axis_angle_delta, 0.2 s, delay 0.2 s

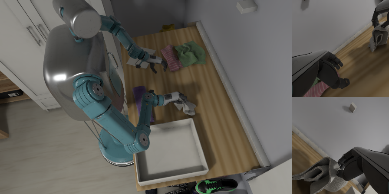R 475 -132 893, 61 -5 -79, 79 -6 62, 5, tips 9 38 123, 22 57 124, 4 60 125. L 403 134 892, 20 -15 -97, -97 8 -21, 44, tips 15 -17 124, 21 -76 125, 4 -77 125. Base. Camera 252 -715 1915, 2 55 -84, 98 -19 -11

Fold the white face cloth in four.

right position: 2.0 -0.1 2.6; rotation: -0.02 -0.65 -0.76 3.0; gripper: 0.0; thumb: 0.8 1.6 -0.6; index: -0.1 -0.9 -0.4; middle: 0.0 -0.6 -0.3
left position: 0.0 0.0 0.0; gripper: 4.5; thumb: 0.0 0.0 0.0; index: 0.0 0.0 0.0; middle: 0.0 0.0 0.0
base: 0.0 0.0 0.0
